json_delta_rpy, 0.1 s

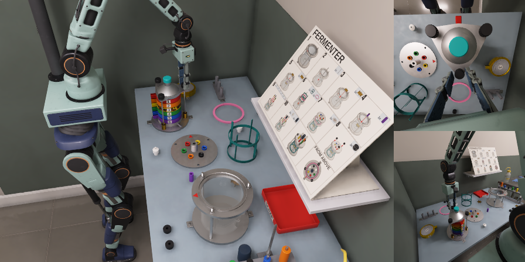R 435 64 204, 0 0 -100, -23 97 0, 36. Base. Camera 235 -1204 1065, 15 73 -67, 98 -20 0

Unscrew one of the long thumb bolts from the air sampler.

{"arm": {"position": {"x": -0.1, "y": -0.1, "z": 0.4}, "rotation": {"roll": 0.0, "pitch": 0.0, "yaw": -12.8}}}
